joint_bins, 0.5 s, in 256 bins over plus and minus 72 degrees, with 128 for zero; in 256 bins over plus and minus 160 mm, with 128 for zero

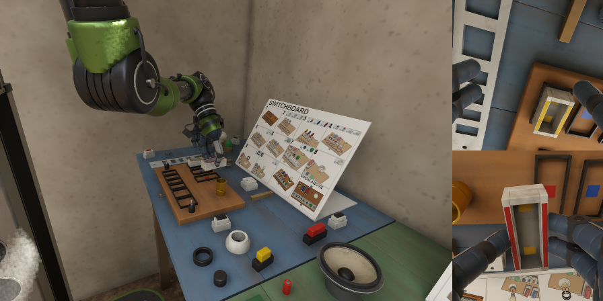R joints -45 5 84 -33 -109 -48, 408 12 921, 15 5 -99, -2 100 4, 26, tips 0 -21 144, 12 22 146, -12 22 146. L joints 7 0 86 40 -87 86, 461 196 894, 0 0 -100, 10 -99 0, 80, tips 0 49 145, 12 -48 147, -12 -48 146. Torso joints 816. Base. Camera 73 -599 1226, 49 79 -36, 85 -52 3

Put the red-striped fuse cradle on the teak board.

126 136 109 133 132 139 21 128 128 128 128 128 128 128 128 128 128 128 128 128 128 128 162 128 128 128 128 128 128 128 128 128 128 128 128 128
